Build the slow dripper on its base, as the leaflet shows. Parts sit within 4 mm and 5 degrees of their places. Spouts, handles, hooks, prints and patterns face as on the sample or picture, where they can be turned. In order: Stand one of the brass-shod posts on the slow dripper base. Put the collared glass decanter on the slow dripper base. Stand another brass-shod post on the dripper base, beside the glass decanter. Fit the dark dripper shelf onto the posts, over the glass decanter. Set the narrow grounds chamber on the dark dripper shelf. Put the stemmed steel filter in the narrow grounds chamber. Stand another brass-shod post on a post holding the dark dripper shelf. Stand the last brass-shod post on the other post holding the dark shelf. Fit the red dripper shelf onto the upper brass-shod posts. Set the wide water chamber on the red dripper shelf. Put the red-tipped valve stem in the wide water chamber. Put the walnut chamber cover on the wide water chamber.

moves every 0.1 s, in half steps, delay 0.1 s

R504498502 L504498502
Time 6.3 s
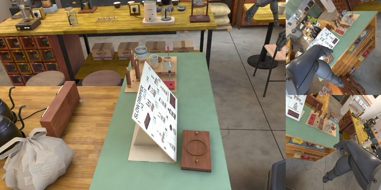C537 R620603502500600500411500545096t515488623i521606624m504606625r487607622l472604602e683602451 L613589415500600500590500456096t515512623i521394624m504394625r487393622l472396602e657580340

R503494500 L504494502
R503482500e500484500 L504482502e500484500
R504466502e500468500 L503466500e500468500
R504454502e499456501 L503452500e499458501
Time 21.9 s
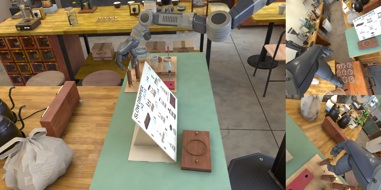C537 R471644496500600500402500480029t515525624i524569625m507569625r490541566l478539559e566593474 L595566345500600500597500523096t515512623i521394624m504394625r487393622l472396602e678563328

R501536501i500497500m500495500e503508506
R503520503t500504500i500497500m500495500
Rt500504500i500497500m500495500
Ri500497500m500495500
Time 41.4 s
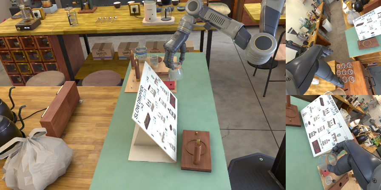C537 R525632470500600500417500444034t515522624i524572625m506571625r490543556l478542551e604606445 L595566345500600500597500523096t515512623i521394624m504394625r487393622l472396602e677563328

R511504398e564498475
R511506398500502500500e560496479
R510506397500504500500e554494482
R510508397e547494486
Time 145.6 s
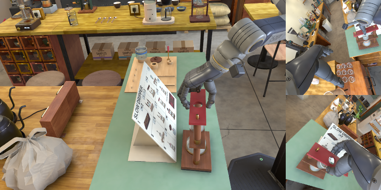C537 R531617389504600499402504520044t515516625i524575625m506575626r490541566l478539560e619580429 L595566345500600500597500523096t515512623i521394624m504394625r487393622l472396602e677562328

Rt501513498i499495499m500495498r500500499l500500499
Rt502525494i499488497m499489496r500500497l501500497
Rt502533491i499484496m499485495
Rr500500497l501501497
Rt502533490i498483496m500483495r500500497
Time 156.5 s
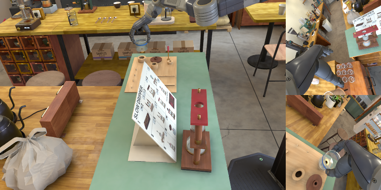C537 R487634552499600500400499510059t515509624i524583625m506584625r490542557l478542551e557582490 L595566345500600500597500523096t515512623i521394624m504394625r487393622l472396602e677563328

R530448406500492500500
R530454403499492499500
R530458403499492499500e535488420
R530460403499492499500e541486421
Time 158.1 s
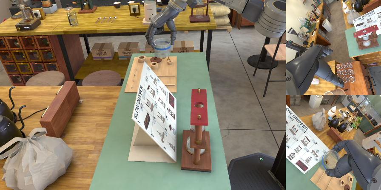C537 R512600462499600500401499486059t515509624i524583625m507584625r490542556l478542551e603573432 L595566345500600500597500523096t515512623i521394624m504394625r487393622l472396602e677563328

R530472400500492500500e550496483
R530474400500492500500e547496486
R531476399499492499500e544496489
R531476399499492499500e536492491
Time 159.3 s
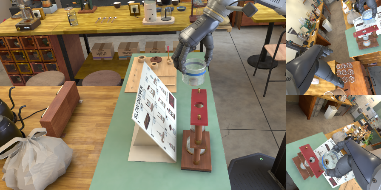C537 R530590394500600500405500468059t515509624i524583625m507584625r490542556l478542551e622570427 L595566345500600500597500523096t515512623i521394624m504394625r487393622l472396602e677562328

R511528473
R504524493
R503518503t502522498m499490499r500501499
R503508503
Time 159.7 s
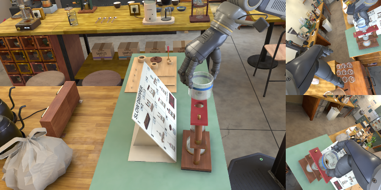C537 R532596388500600500406500467059t515509624i524583625m507584625r490542556l478542551e623573428 L595566345500600500597500523096t515512623i521394624m504394625r487393622l472396602e677562328

R503502503
hold
hold
hold
hold
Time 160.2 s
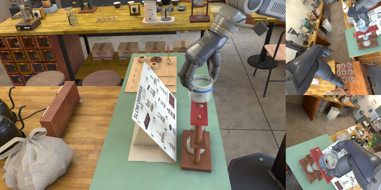C537 R532597388500600500406500467059t515509624i524583625m506584625r490543556l478542551e623573428 L595566345500600500597500523096t515512623i521394624m504394625r487393622l472396602e677562328

R500498506
hold
hold
R503496506
hold
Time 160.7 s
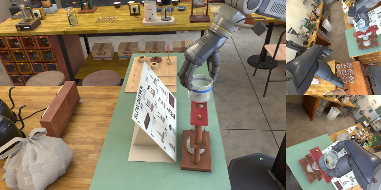C537 R532597389500600500406500467059t515509624i524583625m506584625r490543556l478542551e623573428 L595566345500600500597500523096t515512623i521394624m504394625r487393622l472396602e677562328

R503498503
hold
R503502503499500501500
R503506503
R503510503
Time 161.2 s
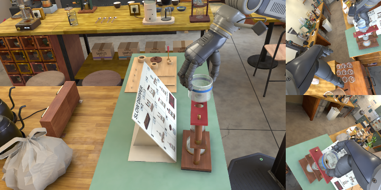C537 R532597389499600500406499467059t515509624i524583625m506584625r490543556l478542551e623574428 L595566345500600500597500523096t515512623i521394624m504394625r487393622l472396602e677562328

R503514503
R503518503
R503522503
R503520503e504508502
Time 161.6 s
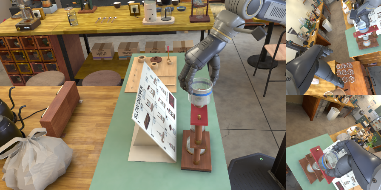C537 R532601389499600500406499467059t515509624i524583625m506584625r490543556l478542551e624577428 L595566345500600500597500523096t515512623i521394624m504394625r487393622l472396602e677562328

R503516503e506502500
R503512503e501506501
R503508503e499506501
hold
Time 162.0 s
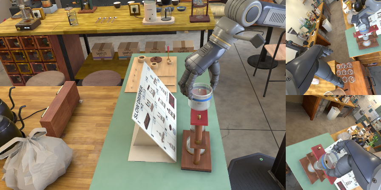C537 R532605388499600500406499467059t515509624i524583625m506584625r490543556l478542551e625578428 L595566345500600500597500523096t515512623i521394624m504394625r487393622l472396602e677562328

hold
Rt500516499i499491500m500493499
R500500503t500506500i500497500m500497500
Rt500499500i500501500m500501500
Rt500498500i500502500m500502500
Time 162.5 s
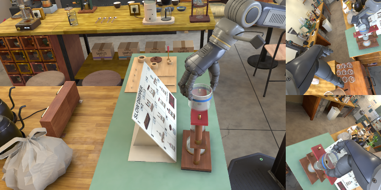C537 R532605388499600500406499467061t515507624i524584625m506584626r490543556l478542551e625578428 L595566345500600500597500523096t515512623i521394624m504394625r487393622l472396602e677562328

Rt500497500i500503500m500503500
R503498503t500496500i500504500m500504500
Rt500494500i500508500m500507500r500498504l500498504
Rr500499503l500499503
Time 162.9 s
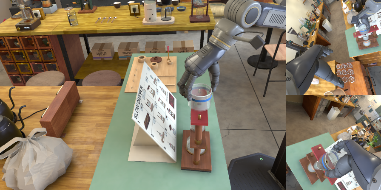C537 R532605388499600500406499467071t515503624i524589625m506590626r490542557l478541552e625578428 L595566345500600500597500523096t515512623i521394624m504394625r487393622l472396602e677562328

Rr500498506l501498505
R501496504r500499504l500500503
R501484504l500500503
R501470504r500500502l500500502
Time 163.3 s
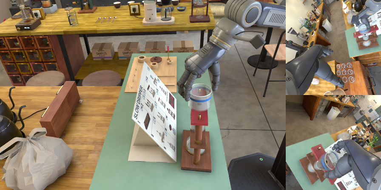C537 R532605388499600500406499467078t515500624i524593625m506593626r490540562l478540556e625578428 L595566345500600500597500523096t515512623i521394624m504394625r487393622l472396602e677562328

R503458503r500500502
R501450507r500500502l501500501
R501454521r500500502l501500501
R500464541r500500502
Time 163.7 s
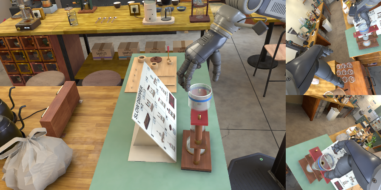C537 R532595389499600500406499467078t515500624i524593625m506593626r490540564l478540558e623574428 L595566345500600500597500523096t515512623i521394624m504394625r487393622l472396602e677562328

R499478566l500499501e509488497
R496486586
R497494590
R498498582
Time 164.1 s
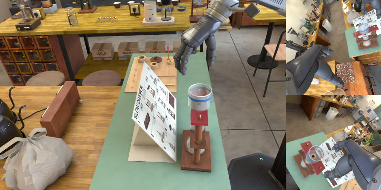C537 R531591404499600499406499467078t515500624i524593625m506593626r490540566l478539559e625571427 L595566345500600500597500523096t515512623i521394624m504394625r487393622l472396602e677563328

R498500562
R499500542e497496500
R501500521
R503498509
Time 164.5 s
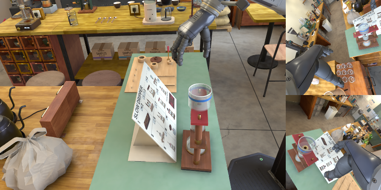C537 R531591416499600499406499467078t515500624i524593625m506593626r490540566l478539559e625572427 L595566345500600500597500523096t515512623i521394624m504394625r487393622l472396602e677563328

hold
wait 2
Rt500499500i498502500m500495499
Rt500495500i496506500m499477491
Rt500491499i493510499m499456470
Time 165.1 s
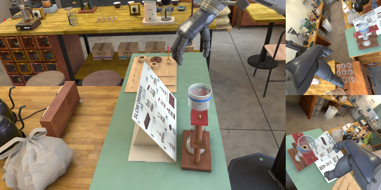C537 R531591416499600500406499467077t515499624i523595625m506589625r490540566l478539559e625572427 L595566345500600500597500523096t515512623i521394624m504394625r487393622l472396602e677563328

Rt500490498i493509498m500460455
Rm501479462
hold
Ri500501500
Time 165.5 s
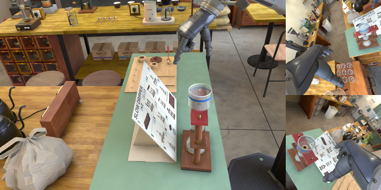C537 R531591416499600500406499467070t515489623i515605624m506544578r490540566l478539559e625572427 L595566345500600500597500523096t515512623i521394624m504394625r487393622l472396602e677563328

Rm500500498
hold
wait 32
R501500504t500502501i500499500
R501502518t501516502i500491502
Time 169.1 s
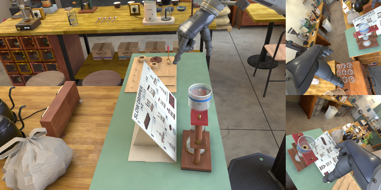C537 R531591416499600500406499467071t515488623i515606624m506544574r490540566l478539559e625572427 L595566345500600500597500523096t515512623i521394624m504394625r487393622l472396602e677563328

R500506535500502500500t501518502i500488502
R498512559500504500500i500485501
R496518581500504500500t500511500i500488500e493506501
R496522597500506500500t499512500i499490500
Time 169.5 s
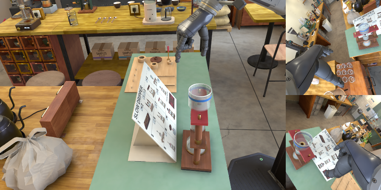C537 R530593423499600500405499468048t516505625i515592626m506544574r490540566l478539559e624573427 L595566345500600500597500523096t515512623i521394624m504394625r487393622l472396602e677563328

R496524606500506500500t500513500i500489500
R495526609500506500500t500510500i500489500e469508505
R495526609500506500500t500509500i500489500e460504507
R495524609500506500500t500509500i500487500e452502510
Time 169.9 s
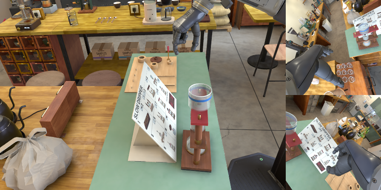C537 R529599448499600500404499473024t515520625i515576626m506544574r490540566l478539559e617575429 L595566345500600500597500523096t515512623i521394624m504394625r487393622l472396602e677563328

R495524609500506500500t500503500i500494500e447502511
R495526609501506499500t500506498i500492498m500500499r500500499e439502517
R495526609501506499500t500503500i500496500m501500500r499500500e431504523
R494524610500506500500t500504499i500494499r499500500e428502526
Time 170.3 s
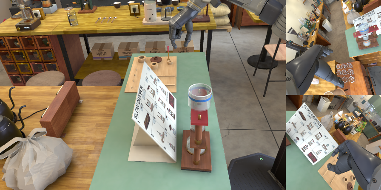C537 R527605471500600500403500477011t515528624i515565625m506544574r490540566l478539559e604576432 L595566345500600500597500523096t515512623i521394624m504394625r487393622l472396602e677563328

R495526609500506500500t501510498i502489497m500500498r500500498l501500498
R495526609500506500500t500501500i500498500m499500500r501500500l501500500
R495526609500506500500t500505499i500495499m500500499r500500499l500500499e422504549
R495528609t499496502i499506502m500500502r500500501l500500501e422504557
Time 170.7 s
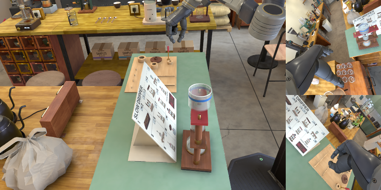C537 R526610491500600500402500481001t516534623i516557624m506544573r490540565l479539558e591576439 L595566345500600500597500523096t515512623i521394624m504394625r487393622l472396602e677563328

R497530607500504500500t499497501l500500501e426506564
R497532607500506500500e431510570
R497532607500506500500e437512573
R496534606500506500500e443512579
